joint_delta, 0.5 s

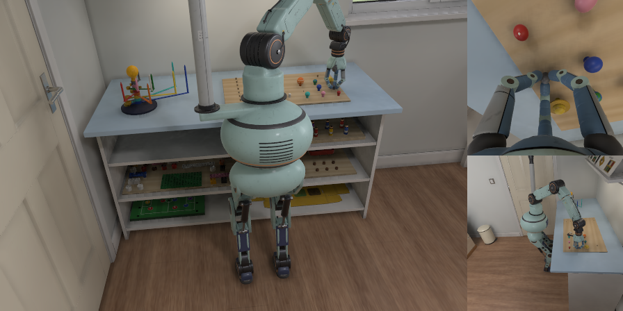R joints 48 53 83 8 40 -87, 371 -436 810, 0 0 -100, 83 55 0, 13, tips 0 -14 147, 13 8 147, -13 7 147. Torso joints 291. Base. Camera -1275 254 1536, 84 -9 -54, -14 -99 -5

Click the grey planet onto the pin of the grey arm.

R500501500500500500487t500518491i479488487m519489488 B500500500
